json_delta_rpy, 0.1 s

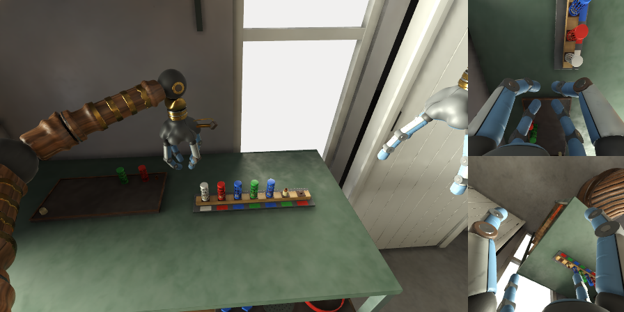R 627 -441 312, 0 0 -100, 0 100 0, 195, tips 0 -110 179, 109 0 179, 0 109 179, -109 0 179. L 741 247 152, 0 0 -100, -58 -82 0, 39, tips 0 29 179, 30 0 179, 0 -30 179, -30 0 179. Base. Camera 123 8 663, 79 8 -61, 10 -99 0

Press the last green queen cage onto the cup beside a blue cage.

{"left": {"position": {"x": 0.8, "y": 23.6, "z": -2.1}}}
